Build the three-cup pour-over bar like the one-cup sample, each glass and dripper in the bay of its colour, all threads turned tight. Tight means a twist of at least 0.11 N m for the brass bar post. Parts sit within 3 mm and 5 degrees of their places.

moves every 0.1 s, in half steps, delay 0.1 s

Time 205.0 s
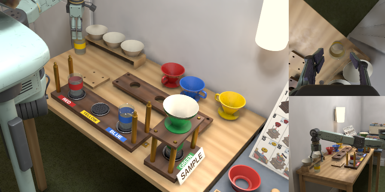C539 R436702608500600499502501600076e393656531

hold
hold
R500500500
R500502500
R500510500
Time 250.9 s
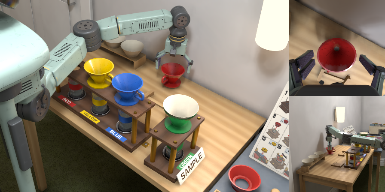C539 R544712554500600500597500475120e458663529

hold
R500498500500500500476
hold
R500500500
hold
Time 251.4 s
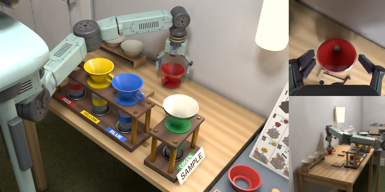C539 R545712554500600500597500475114e458663529

hold
hold
hold
hold
R500486500
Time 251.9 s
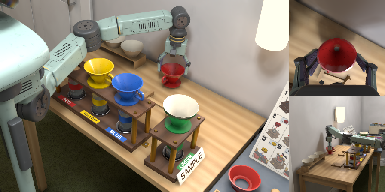C539 R544712554500600500597500475101e458663529

R498468499500498500500
R482446495502492499500
R463434487502484499500
R438434480500472500500
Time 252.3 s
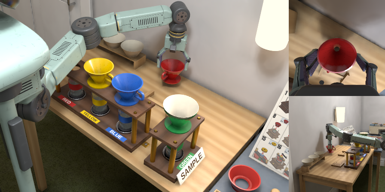C539 R542705553500600501598500478101e457660529

R422440472498464501500
R411446468498460501500
R408444467498458501500
R408444467498458501500
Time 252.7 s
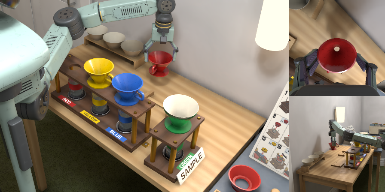C539 R527693547501600501600499503101e442653533

R408446467498458501500
R409446469499458502500
R409446469497458503500
R410444467498458501500
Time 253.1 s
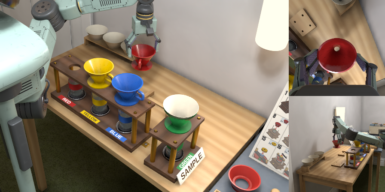C539 R508682541500600501595499532101e423647533

R410446467498458501500
R411446468498458501500
R409446469498458501500
R411446468498460501500
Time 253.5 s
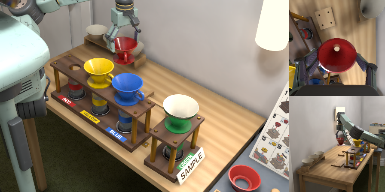C539 R492672535501600501583499556101e406640529

R411446468498458501500
R409450469498458501500
R409460469499458502500
R410476467499458502500e424496457
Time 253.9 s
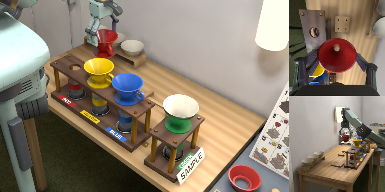C539 R471661528501600501561499579101e389634521

R410488467498458501500e422510459
R413498470498460501500e426524464
R420504472498464501500e430518457
R438522480498472501500e439508452
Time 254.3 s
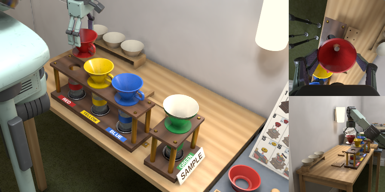C539 R454659521500600501536499593101e374635512

R459540486498482501500e452510461
R479546493498490501500e471518483
R493538498
R500522500
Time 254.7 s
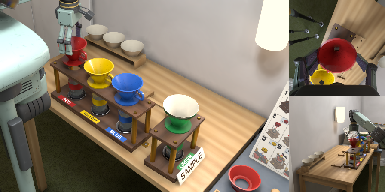C539 R446666519500600500525500597101e363638505

hold
hold
hold
R500506500
R498516501
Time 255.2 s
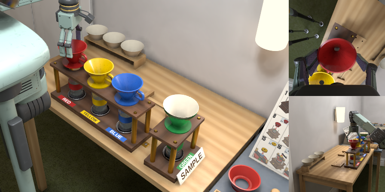C539 R446669519500600500525500597101e363640505

R498520501
R500516500
R500514500
R500512500
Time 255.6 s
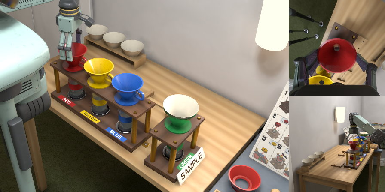C539 R446673519500600500525500597101e362642506

R500508500
hold
hold
R500500500500500500514
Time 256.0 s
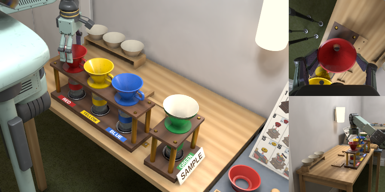C539 R446674519500600500525500597101e362643506

hold
hold
hold
hold
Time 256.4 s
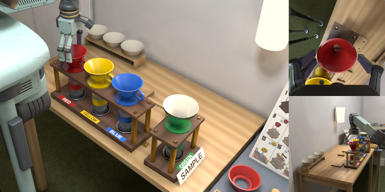C539 R446674519500600500525500597115e362643506

hold
R500498500
R500486500
R500472500
R500466500
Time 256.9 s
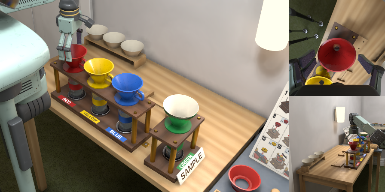C539 R446672519500600500525500597115e362642506

R500468500
R500478500
hold
hold
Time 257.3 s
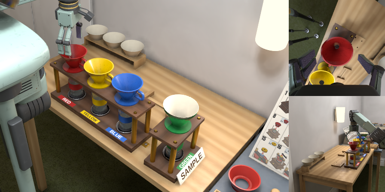C539 R446667519500600500525500597115e363639505

hold
B500502500
B502508500
B504517500
B506526500
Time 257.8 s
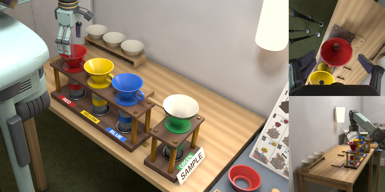C539 R445667520500600500525500597115e362639506

B507533500
B507537500
B507538500
B507536501
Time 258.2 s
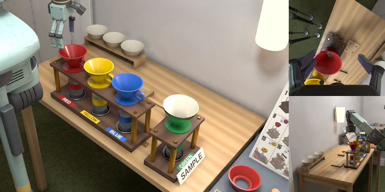C539 R436667531500600500525500597115e355639516

B507533501
B506527500
B504519500
B502510500
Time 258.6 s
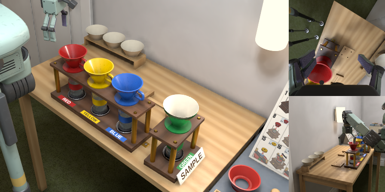C539 R428667542500600500524500597115e346639527

hold
hold
hold
hold
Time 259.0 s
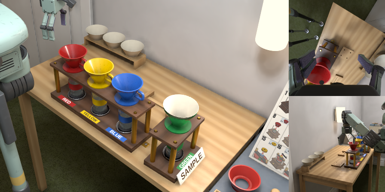C539 R427667542500600500524500597115e344639529

hold
R503504512500500500505
R509510526
R519520553
R524528574
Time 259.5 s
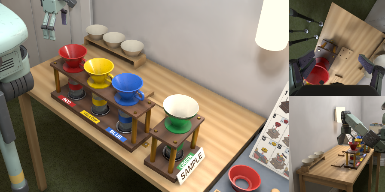C539 R427667544500600500524500597117e345640530

R529534590
R531538597
R533538599
R533538599
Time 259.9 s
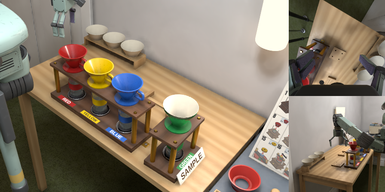C539 R433674562500600499524501597120e352643538

R534538601
R534538601
R534538601
R534538601
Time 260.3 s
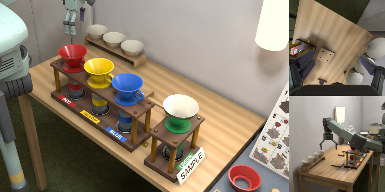C539 R440682582500600499524501597120e362647547

R534538601
R534538601
R532538601
R531540597502502499500
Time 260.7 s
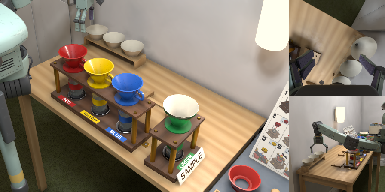C539 R447690603500600499524501597120e375651554

R530542593
R529542583
R521532561
R513522540
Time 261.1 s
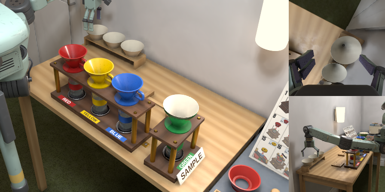C539 R453698621500600498525502597120e392656559

R505510519
hold
R501500502
R500500500502500499500
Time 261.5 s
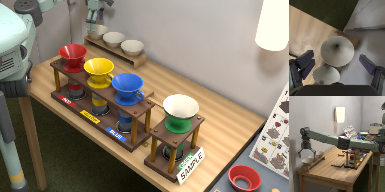C539 R455701627500600499525501597120e397657560

hold
hold
R501512502
R501526504
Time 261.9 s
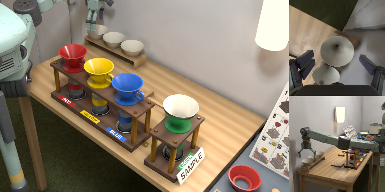C539 R455701627500600500525500597120e397657560

R501536502
R500532500
R500518500
hold
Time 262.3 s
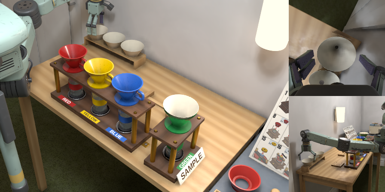C539 R455707627500600500525500597120e396660560

hold
R500500500500500500484
hold
hold
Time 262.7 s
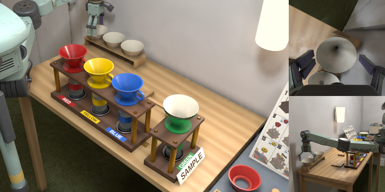C539 R455708627500600500525500597116e396661560

hold
hold
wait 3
R500486500
R500470500
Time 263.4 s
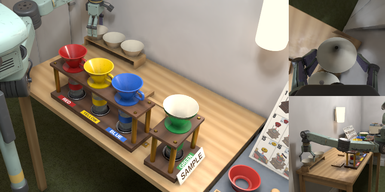C539 R455708627500600500525500597106e396661560

R501444496
R499428488
R497426466
R494438441
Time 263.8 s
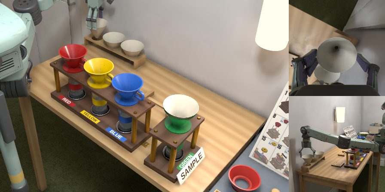C539 R455698626500600500525500597106e397656559

R492448419
R493450407
R493450398
R491450399
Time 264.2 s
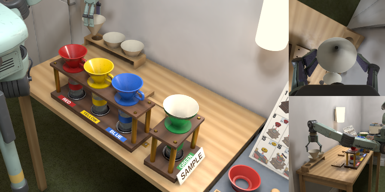C539 R454685609500600501525499597106e386649556

R492452401
R492452401
R493450398
R490448397
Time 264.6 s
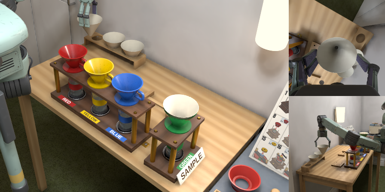C539 R452675588500600501525499597106e375643551

R491450399
R493450398
R493450398
R493450398
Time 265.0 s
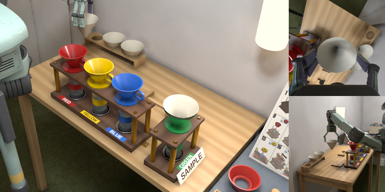C539 R450665568500600501525499597106e369637546

R493450398
R493450398
R491452399e499484490
R491456399e506492498
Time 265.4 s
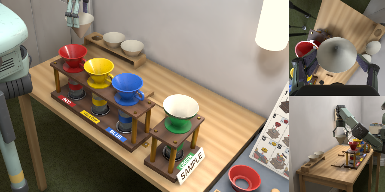C539 R448654547500600501525499597106e366630540

R492470396e509498504
R492484394e505490496
R492504411e500492494
R495520435e500502500
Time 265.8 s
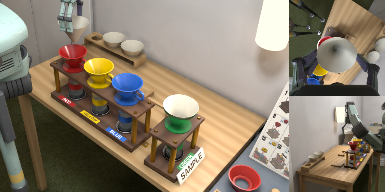C539 R447649526500600501525499597106e367628539

R498546461e490512503
R500564484e485522506
R500562494e485522506
R499544498
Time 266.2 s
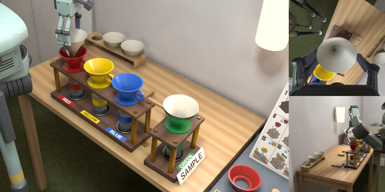C539 R446659519500600500525500597106e365630539

R500522500
hold
hold
hold
R500510500
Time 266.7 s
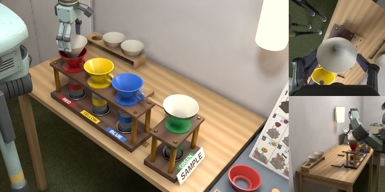C539 R446663519500600500525500597106e364633540

R502520499501500498500
R502530499503500497500
R500532500503500497500
R500528500
